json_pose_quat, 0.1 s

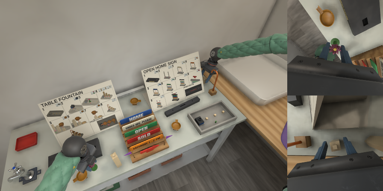R 850 -504 42, -2 34 -94, 100 6 0, 52. L 637 423 128, 1 0 -100, 64 -77 0, 34. Camera 251 278 924, 60 -27 -75, -49 -87 -8
{"right": {"position": [0.850, -0.504, 0.042], "rotation": [0.126, -0.673, -0.719, -0.119], "gripper": 0.052}, "left": {"position": [0.637, 0.423, 0.128], "rotation": [0.000, 0.941, 0.338, 0.003], "gripper": 0.034}}

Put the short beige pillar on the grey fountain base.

{"right": {"position": [0.849, -0.505, 0.039], "gripper": 0.012}, "left": {"position": [0.631, 0.406, 0.181], "rotation": [0.000, 0.950, 0.314, 0.002], "gripper": 0.029}}
